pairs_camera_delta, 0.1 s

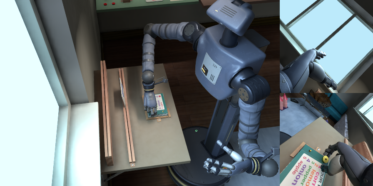R 78 110 1582, 1 65 76, 13 75 -65, 32, tips 15 23 124, 24 70 125, 6 70 125, -10 40 66, -22 40 59. L 278 220 956, -81 -51 30, 54 -44 72, 96, tips 15 12 123, 21 -106 124, 4 -106 125, -13 -107 122, -28 -104 102. Camera 1313, -2 -66 -75

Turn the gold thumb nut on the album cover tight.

R: position x=-1 y=+0 z=-2 rotation rx=-0.5 ry=-11.9 rz=-14.1 grip=+1 thumb thumb_x=-1 thumb_y=+0 thumb_z=+0 index index_x=+0 index_y=+0 index_z=+0 middle middle_x=+0 middle_y=-1 middle_z=+0 ring ring_x=+0 ring_y=+0 ring_z=+0 little little_x=+1 little_y=+0 little_z=+0 | L: position x=+0 y=+0 z=+0
